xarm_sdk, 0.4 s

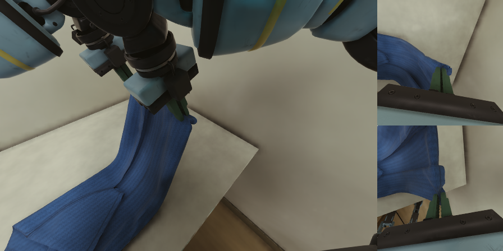R 444 -16 304, 21 -27 -94, 60 -72 34, 6. L 605 122 302, 21 -26 -94, 60 -72 34, 2. Base. Head -6 43. Camera 206 -8 487, 73 -7 -68, -10 -99 0
right.set_servo_cartesian([443.5, -15.8, 303.6, 160.0, 0.4, 39.9])
right.set_gripper_position(49)
left.set_servo_cartesian([604.6, 122.5, 301.8, 160.4, 0.3, 39.7])
left.set_gripper_position(17)
base.move(0.0, 0.0, 0.0)
head.move(-5.8, 43.1)

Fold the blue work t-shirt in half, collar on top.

right.set_servo_cartesian([418.5, 14.4, 303.5, 161.5, 0.3, 39.8])
right.set_gripper_position(35)
left.set_servo_cartesian([579.2, 152.5, 301.9, 162.0, 0.4, 39.8])
left.set_gripper_position(0)
head.move(-5.6, 43.0)
